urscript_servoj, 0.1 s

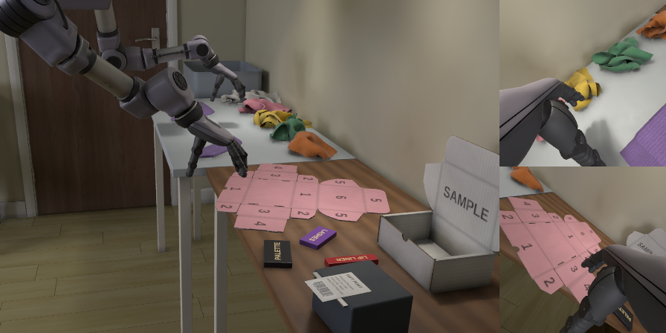R joints -55 60 119 -4 -28 63, 278 -428 116, 0 0 -100, 100 0 0, 96, tips 15 -12 123, 26 105 124, 5 106 125, -16 106 122, -40 102 103. L joints 0 22 101 19 -63 5, 487 386 116, 0 0 -100, -100 0 0, 96, tips 15 12 123, 26 -105 124, 5 -106 125, -16 -106 122, -40 -102 103. Torso joints 558. Base. Camera 61 -1521 508, 25 91 -32, 97 -26 3
servoj([-0.9622, 1.0457, 2.0704, -0.0681, -0.4808, 1.1058]) # right
rq_move(0) # right
set_thumb([0.015, -0.012, 0.123]) # right
set_index([0.026, 0.105, 0.124]) # right
set_middle([0.005, 0.106, 0.125]) # right
set_ring([-0.016, 0.106, 0.122]) # right
set_little([-0.040, 0.102, 0.103]) # right
servoj([-0.0024, 0.3780, 1.7665, 0.3357, -1.1065, 0.0804]) # left
rq_move(0) # left
set_thumb([0.015, 0.012, 0.123]) # left
set_index([0.026, -0.105, 0.124]) # left
set_middle([0.005, -0.106, 0.125]) # left
set_ring([-0.016, -0.106, 0.122]) # left
set_little([-0.040, -0.102, 0.103]) # left
set_torso([0.558])
set_base([0.000, 0.000, 0.0000])

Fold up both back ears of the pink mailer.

set_middle([0.005, -0.104, 0.125]) # left
